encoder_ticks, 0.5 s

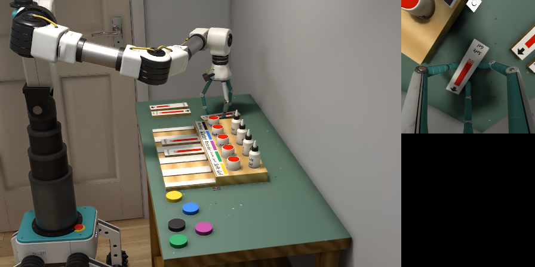R joints 79 14 -83 79 76 -91 -40, 652 12 12, 0 0 -100, -25 97 0, 53, tips 0 -33 200, 29 17 199, -28 17 199. Torso joints 326. Base. Camera 410 -1889 842, 8 90 -43, 100 -9 -1
2946,2206,1108,2951,2908,1008,1594,53,0,-33,200,29,17,199,-28,17,199,326,0,0,2048

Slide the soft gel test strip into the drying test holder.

2968,2212,1109,2966,2928,996,1602,31,0,-19,196,15,7,196,-15,7,196,326,0,0,2048
